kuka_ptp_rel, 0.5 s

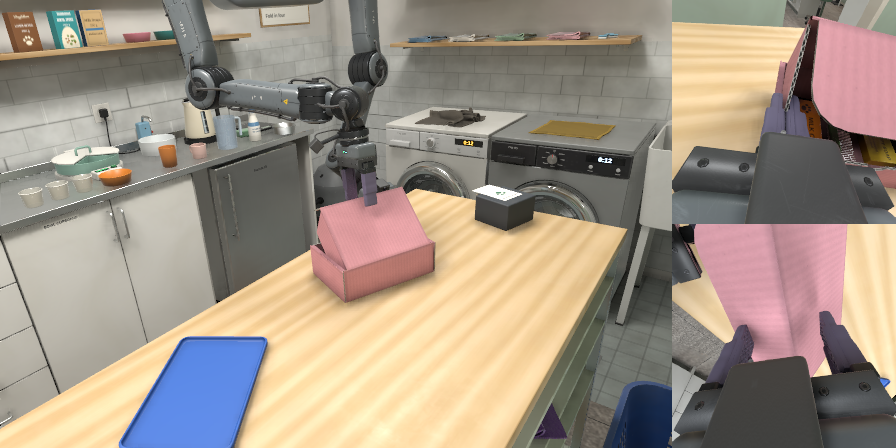R joints 10 -1 -37 82 -4 -84 -49, 437 -4 180, 14 0 -99, 99 0 14, 75. L joints 5 6 -70 45 60 0 47, 434 108 98, 96 1 -27, 1 -100 0, 5. Torso joints 764. Base. Camera 1306 -519 559, -81 42 -40, 48 88 -6

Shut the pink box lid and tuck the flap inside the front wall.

R: PTP_REL {A1 5.86, A2 -5.44, A3 5.83, A4 -15.75, A5 -2.62, A6 3.58, A7 -2.82}
R: GRIP(75.4)
L: PTP_REL {A1 0.01, A2 -0.08, A3 0.01, A4 -0.05, A5 0.00, A6 0.01, A7 -0.02}
L: GRIP(0.0)
